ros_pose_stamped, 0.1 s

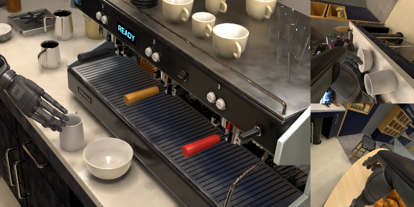R 568 -453 389, 0 0 -100, 100 0 0, 114, tips 18 -13 147, 25 124 148, 5 125 149, -15 125 145, -33 123 122. L 701 410 118, 16 73 -67, -98 22 0, 100, tips 18 3 148, 25 -114 149, 5 -115 149, -15 -116 145, -33 -116 126. Camera 1886 -229 1041, -62 56 -55, 65 76 4
right_pose: {position: {x: 0.5676, y: -0.4533, z: 0.3888}, orientation: {x: -0.707, y: -0.707, z: 0.001, w: 0.001}}
right_gripper: {position: 0.1142}
right_thumb: {thumb_x: 0.0177, thumb_y: -0.0126, thumb_z: 0.1470}
right_index: {index_x: 0.0251, index_y: 0.1241, index_z: 0.1484}
right_middle: {middle_x: 0.0047, middle_y: 0.1246, middle_z: 0.1491}
right_ring: {ring_x: -0.0149, ring_y: 0.1251, ring_z: 0.1447}
right_little: {little_x: -0.0334, little_y: 0.1229, little_z: 0.1224}
left_pose: {position: {x: 0.7011, y: 0.4097, z: 0.1182}, orientation: {x: -0.572, y: 0.712, z: 0.253, w: 0.319}}
left_gripper: {position: 0.1000}
left_thumb: {thumb_x: 0.0180, thumb_y: 0.0032, thumb_z: 0.1481}
left_index: {index_x: 0.0250, index_y: -0.1144, index_z: 0.1489}
left_middle: {middle_x: 0.0048, middle_y: -0.1148, middle_z: 0.1490}
left_ring: {ring_x: -0.0149, ring_y: -0.1156, ring_z: 0.1446}
left_little: {little_x: -0.0330, little_y: -0.1160, little_z: 0.1261}

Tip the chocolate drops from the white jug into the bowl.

right_pose: {position: {x: 0.5677, y: -0.4528, z: 0.3890}, orientation: {x: -0.707, y: -0.707, z: 0.001, w: 0.001}}
left_pose: {position: {x: 0.7023, y: 0.4111, z: 0.1041}, orientation: {x: -0.562, y: 0.711, z: 0.261, w: 0.333}}
left_gripper: {position: 0.1004}
left_thumb: {thumb_x: 0.0181, thumb_y: 0.0035, thumb_z: 0.1481}
left_middle: {middle_x: 0.0049, middle_y: -0.1151, middle_z: 0.1490}
left_ring: {ring_x: -0.0149, ring_y: -0.1155, ring_z: 0.1446}
